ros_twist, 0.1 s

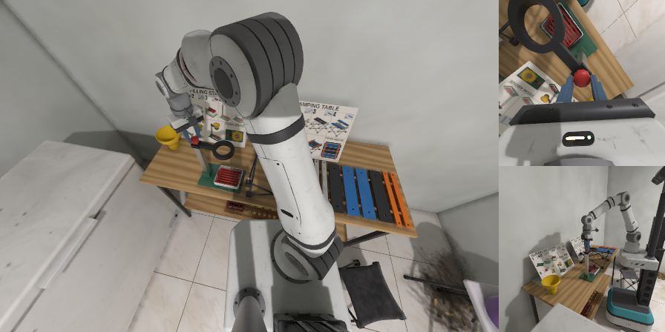R 458 379 298, 0 0 -100, -67 74 0, 32. Base. Camera -6 151 790, 55 0 -83, 1 -100 0

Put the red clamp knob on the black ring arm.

twist: {linear: {x: 0.002, y: -0.007, z: 0.000}, angular: {x: 0.00, y: 0.00, z: -2.05}}
gripper: {position: 0.026}
cmd_vel: {linear: {x: 0.000, y: 0.000}, angular: {z: 0.00}}
